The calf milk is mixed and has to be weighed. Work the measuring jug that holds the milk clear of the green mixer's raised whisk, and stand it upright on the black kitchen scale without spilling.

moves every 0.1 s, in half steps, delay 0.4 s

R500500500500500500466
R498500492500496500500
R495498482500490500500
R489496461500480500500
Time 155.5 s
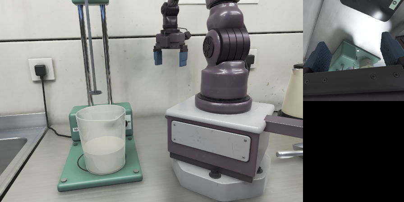C516 R517528462500600500582500443094e536437403

R481492438499468498500
R474490414499456498500
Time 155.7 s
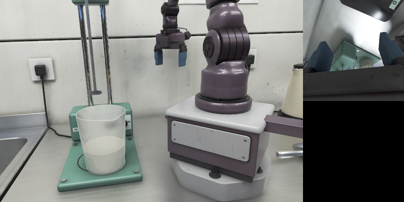C516 R517528462500600500583500444066e536436403

R469490399500450500500
R468490393500446500500
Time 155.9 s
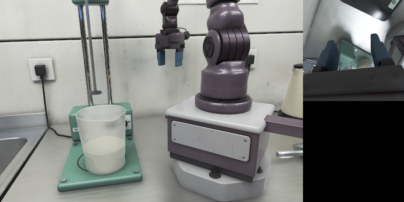C516 R516528458500600500586500450060e536435400

R468490390499444498500
R470492389497444499500e517502415
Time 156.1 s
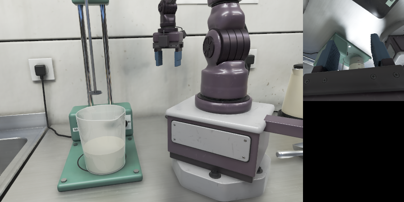C516 R513527449501600500594499465060e537434393

R470492389497446499500e515508411
R470494389498446496500e516514413
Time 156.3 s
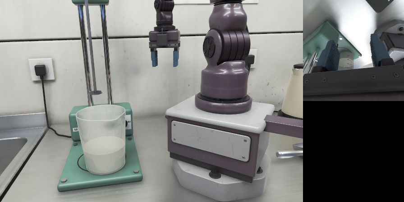C516 R511526440501600501598500479060e538433388

R468496389500446496500e516520413
R468500389500448496500e517524419
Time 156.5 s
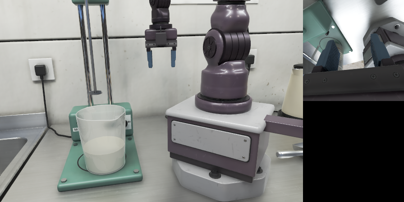C516 R506525425501600501600499506060e542433374

R466504389500448496500e515528425
R462510396502450495500e510526441
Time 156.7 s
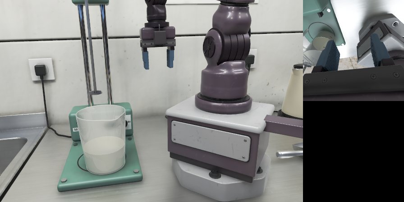C516 R503524412502600501596497526060e543434364

R459518402504456494500e500520460
R454522416504462494500e486508485
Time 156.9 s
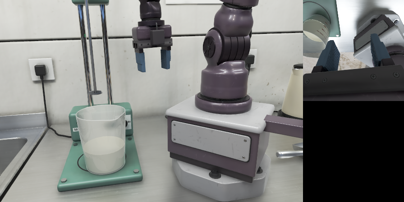C516 R500524400504600503589495545060e545437355

R451522431504468494500e471496504
R447522444503474496500
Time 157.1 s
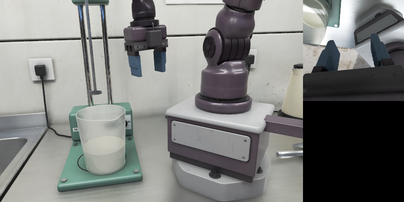C516 R496525389506600505579492561060e547440348

R442522453500478500500
R434526460496478502500
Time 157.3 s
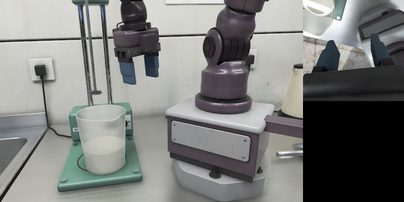C516 R493527381507599508571489570060e546441346

R423532463493476504500
R419532470494478505500
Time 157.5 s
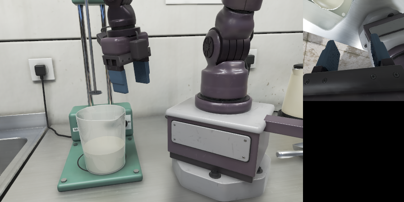C516 R487529375509599511562486577060e543441346

R419532474494480505500
R435526482493484504500
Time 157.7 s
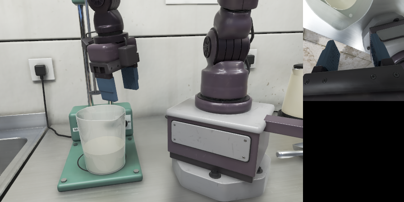C516 R481532370508599512555485582060e538441346

R456516489495490503500
R476508492
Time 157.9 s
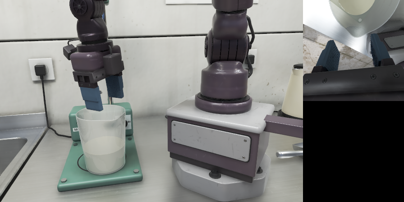C516 R471537366506599510546488588060e526444344

R489502497499498503500
hold
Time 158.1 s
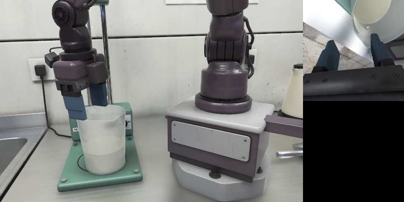C516 R464540364505600509540490591060e519447342

hold
hold
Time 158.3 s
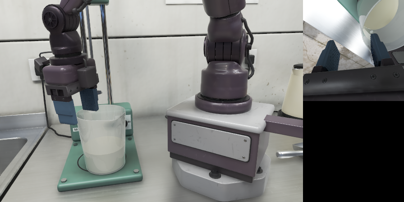C516 R461541363504600508539491592060e518448342

R500500500
R500502500
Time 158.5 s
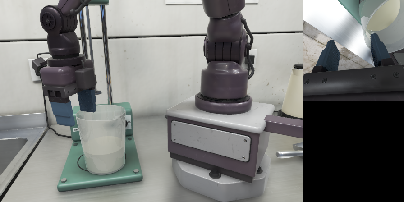C516 R460541363503600508538492592060e517448341

R501506502
R500514504
R501526506
R503538505
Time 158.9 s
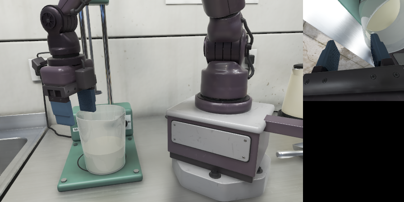C516 R460541363503600508538492592060e517448341

R504548507
R504550507
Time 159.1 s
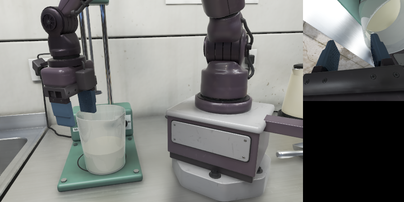C516 R460543363503600508538492592060e516449341

R501544506
R500534504
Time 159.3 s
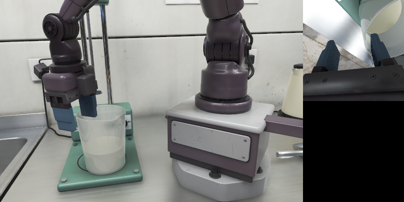C516 R461547364503600508538492592060e514450340

R501524502
R502516499
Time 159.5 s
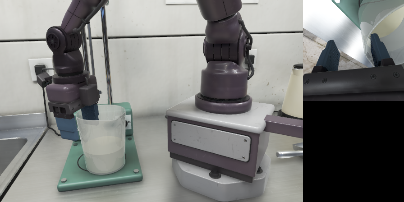C516 R461553364503600508538492592060e510453340

R500506500
hold
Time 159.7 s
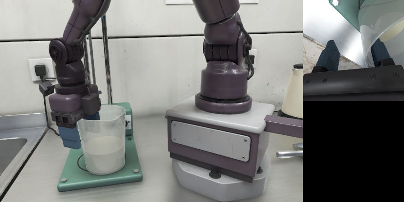C516 R461557365503600508538492592060e508455339

R500500500500500500460
R500500500500500500460
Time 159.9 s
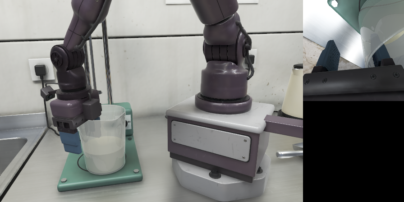C516 R461558365503600508538492592060e507455339

R500500500500500500460
R499500498500500500474
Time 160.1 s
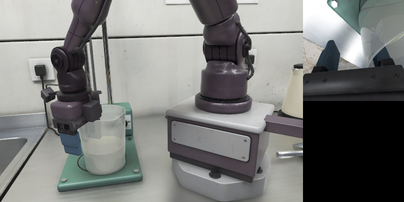C516 R461559365503600508538492592060e507456339

hold
hold
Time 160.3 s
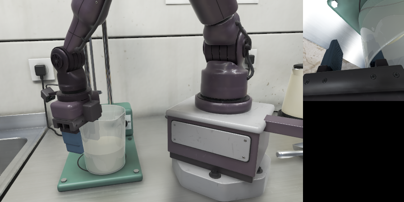C516 R461559365503600508539492592026e507456339

hold
R500496500
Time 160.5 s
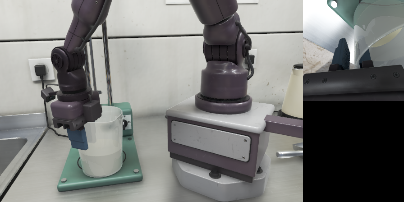C516 R461559365503600508539492592007e507456339

R499488498
R498480496
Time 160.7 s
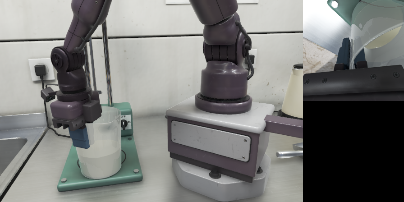C516 R461559365503600507539492592007e507456339

R497474495
R498476496
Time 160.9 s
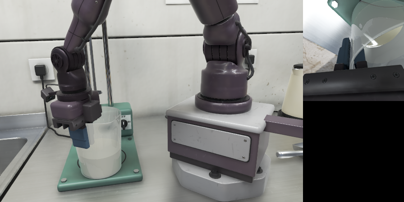C516 R461559365503600507538492592007e507456339

R499486498
hold
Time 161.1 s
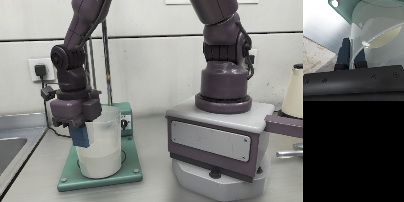C516 R461557364503600507539493592007e508455339

hold
R504498498502504499500
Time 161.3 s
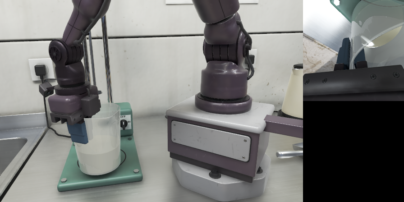C516 R461554364503600507539493592007e509454339

R512498496502506499500
R523498493502512499500
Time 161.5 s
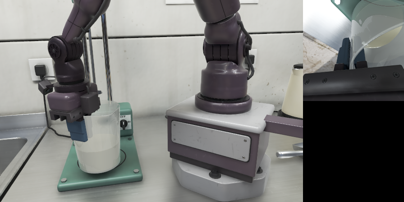C516 R461554364503600507539493592007e510453339

R535496489504518498500
R545490491504522498500
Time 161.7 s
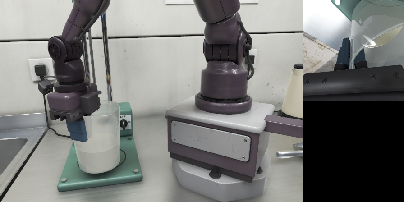C516 R461554364503600507540493592007e510453339

R550478497502522499500
R548462509502518499500
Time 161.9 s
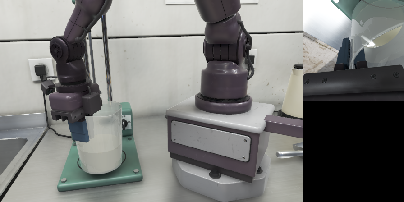C516 R463554363503600507543493590007e511453339

R543450523502514499500
R539444536502510499500
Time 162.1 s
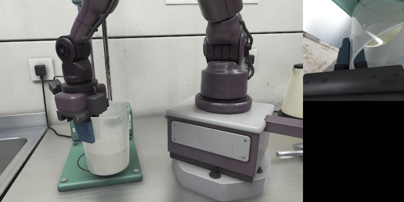C516 R467554362504600507549492587007e513452338

R536446549
R532456558501502497500
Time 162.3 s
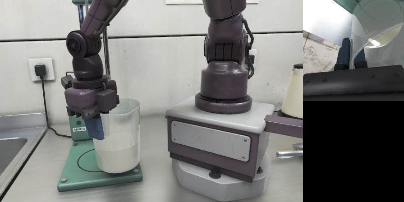C516 R474550363504600507557492582007e521448339

R530466563
R531474569502502499500
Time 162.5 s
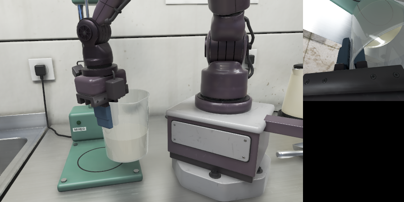C516 R478544366504600507561492579007e527444344

R533480573502504499500e514488527
R532484576502504499500e504492521
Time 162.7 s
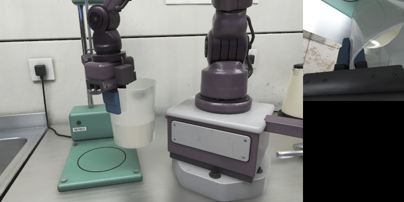C516 R482539372505600507561492579007e532440349

R532488580502506499500e498494521
R535494586502508499500e490492528
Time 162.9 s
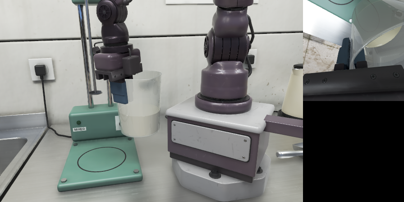C516 R485536380505600506562492578007e534438354

R538498591502510499500e483492538
R539502594504512498500e484490553
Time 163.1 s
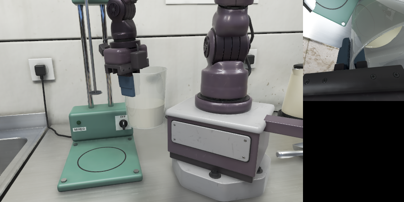C516 R488535386505600506563492577007e535437356

R542506595504516498500e491490570
R546506593503516501500e505490580
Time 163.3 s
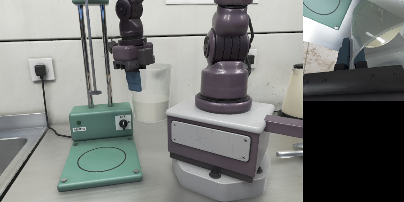C516 R493534397505600505566493575007e535435361

R549506592503518501500e527494592
R555508589504520498500e548500601
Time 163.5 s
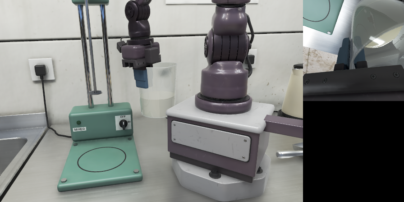C516 R497535407506600505569492572007e533434367

R558514587504522498500e555510598
R562520599504530500500e563520605
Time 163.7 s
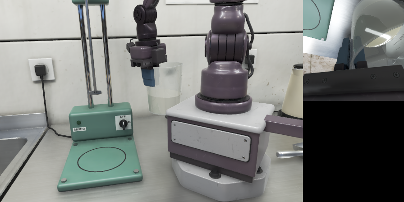C516 R501536415506600505572493569007e533434372

R554530587502532499500e547526595
R543536579502534499500e529532584
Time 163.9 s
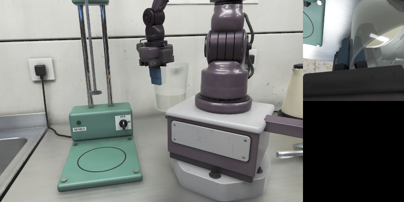C516 R507538425506600504577493563007e538433387

R537538576502536499500e520534578
R529536570504534498500e512534568
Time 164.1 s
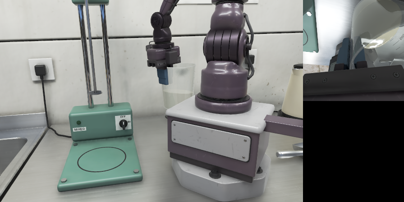C516 R514541436506600504584493553007e546435399

R526534563504530498500e507534557
R518532549502524499500e501530546
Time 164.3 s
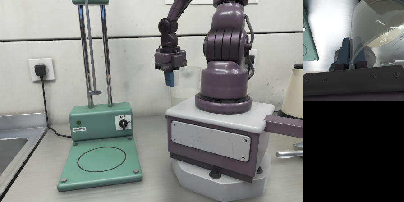C516 R519545445507600503590493542007e550439409

R511530535502516499500e497526538
R506524520504508498500e493518526
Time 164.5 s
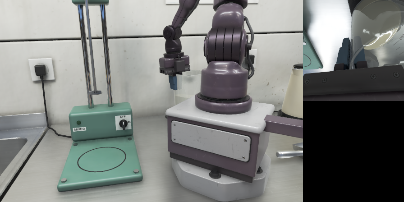C516 R522549451507600502594493533007e551441413

R502516508e493512517
R499510503e492508511
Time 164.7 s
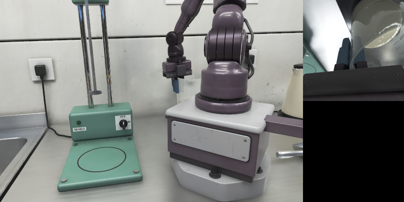C516 R525553457507600502597493523007e552445420

R501506502e493506508
Re496502505
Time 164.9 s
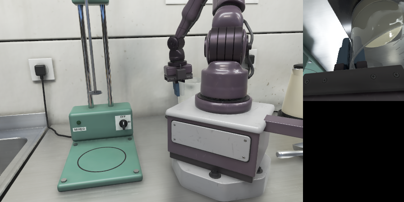C516 R526558460507600502598493517007e552449426

hold
hold
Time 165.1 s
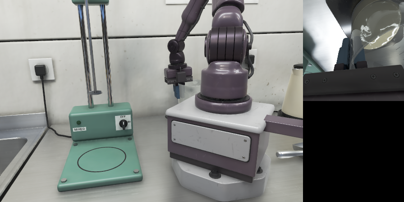C516 R526559460507600502598493517007e552450427

hold
hold
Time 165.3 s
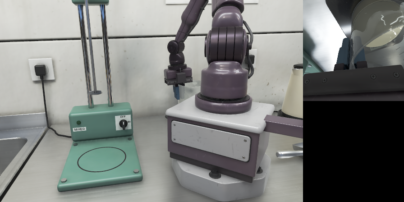C516 R526560460507600502598493517007e552450427

hold
hold
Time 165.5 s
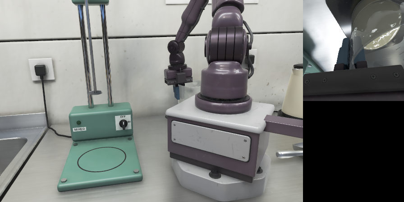C516 R526560460507600502598493517007e552450427

hold
hold
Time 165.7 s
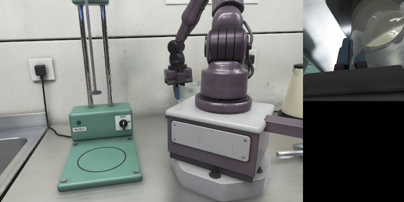C516 R526560460507600502598493517007e552450427

hold
hold
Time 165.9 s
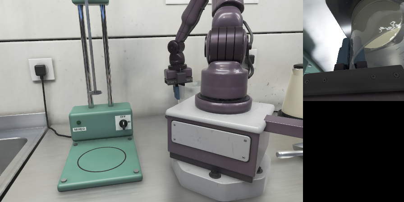C516 R526560460507600502598493517007e552450427

hold
R500496500502500499500
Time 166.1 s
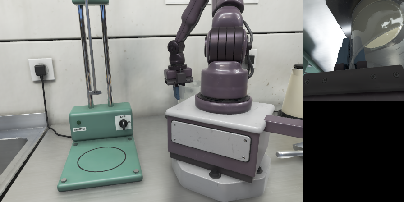C516 R526560460507600502598493517007e552450427

hold
hold
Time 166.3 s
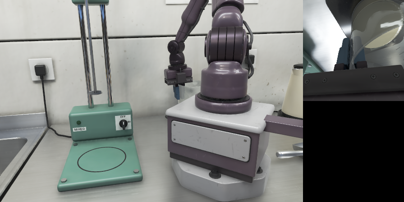C516 R526560460507600502598493517007e552450427

hold
R500500500500500500533
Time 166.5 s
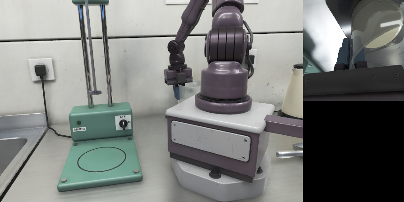C516 R526560460507600502598493517007e552450427

hold
R500500500
